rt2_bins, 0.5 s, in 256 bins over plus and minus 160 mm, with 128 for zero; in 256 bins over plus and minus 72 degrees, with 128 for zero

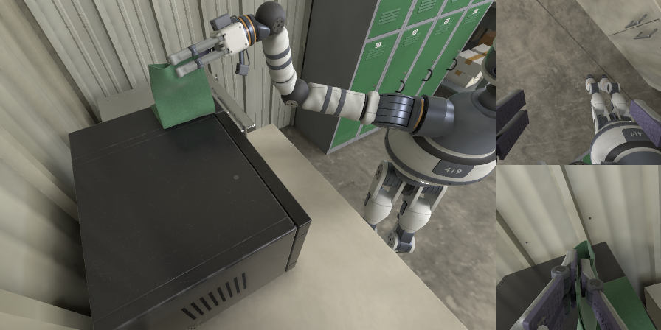R 263 -738 394, 72 -68 -17, -68 -63 -36, 2. L 338 221 272, 0 0 -100, 0 -100 0, 120. Camera 702 -455 662, -60 -20 -77, -28 96 -3

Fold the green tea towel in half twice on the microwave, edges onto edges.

0 166 167 127 79 174 128 255 128 128 128 128 128 128 0
